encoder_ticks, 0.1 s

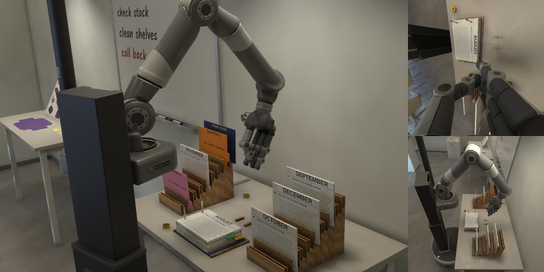R joints 30 32 10 109 -31 73 -18, 433 -174 281, -38 7 -92, 89 -26 -38, 0, tips 0 1 169, 30 8 189, 0 15 190, -30 12 189. Torso joints 921. Base. Camera -889 -1152 861, 71 64 -28, 66 -75 -6
2395,2410,2165,3292,1698,2878,1841,0,0,1,169,30,8,189,0,15,190,-30,12,189,921,0,0,2048

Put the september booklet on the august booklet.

2449,2339,2164,3340,1738,2781,1816,0,0,7,165,30,8,188,0,8,189,-30,12,189,921,0,0,2048
